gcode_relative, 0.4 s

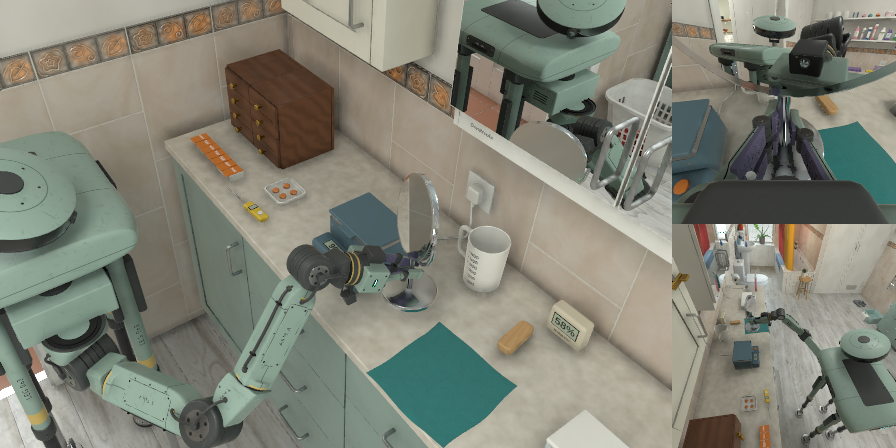R 580 610 1028, 16 90 -41, 98 -18 0, 11. Camera 1259 -57 1965, -62 43 -65, 57 82 0

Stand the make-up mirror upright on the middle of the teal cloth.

G91 G1 X82.7 Y-12.9 Z-44.4 A0.0 B0.0 C0.0 S0.0
